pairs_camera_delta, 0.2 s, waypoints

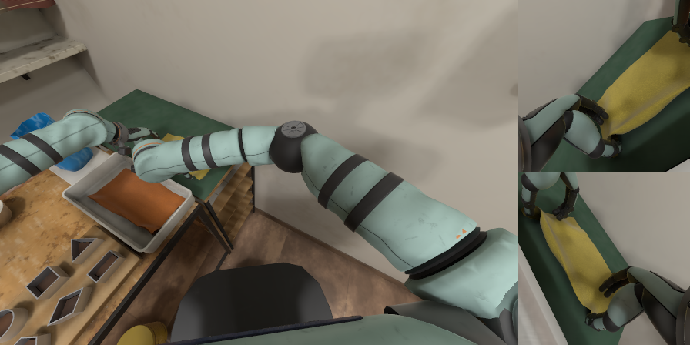R -210 -7 564, 0 56 83, 21 -81 54, 40, tips 13 13 104, 18 65 105, 3 65 105. L -377 -82 612, -3 55 84, -35 78 -52, 40, tips 12 -13 105, 18 -66 105, 3 -65 105. Base. Camera 497, 2 -56 -83

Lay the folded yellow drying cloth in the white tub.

R: position x=-2 y=-5 z=-15 rotation rx=+0.4 ry=+1.7 rz=-1.1 grip=+1 thumb thumb_x=+0 thumb_y=-1 thumb_z=+0 index index_x=+0 index_y=+0 index_z=+0 middle middle_x=+0 middle_y=+0 middle_z=+0 | L: position x=-2 y=-6 z=-15 rotation rx=+1.4 ry=-1.2 rz=+0.8 grip=+1 thumb thumb_x=+0 thumb_y=+0 thumb_z=+0 index index_x=+0 index_y=+0 index_z=+0 middle middle_x=+0 middle_y=-1 middle_z=+0 | base forward=+0 left=+0 turn_left=+0.0
